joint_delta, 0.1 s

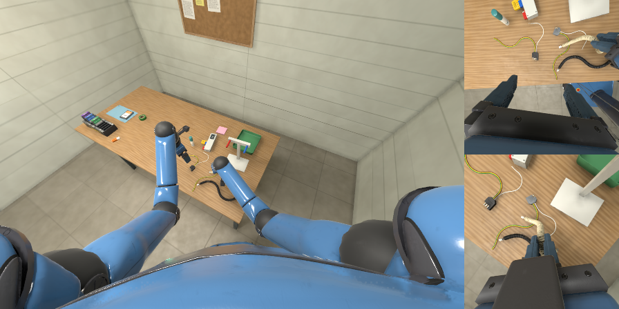R joints -30 17 75 -9 -70 17, 570 26 929, 40 6 -91, 23 -97 4, 13. L joints 1 23 95 1 -108 130, 595 218 1077, 18 -2 -98, -76 -64 -13, 94. Torso joints 831. Camera 102 -6 1746, 57 -5 -82, -9 -100 0

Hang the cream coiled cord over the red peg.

R514514565513423392488
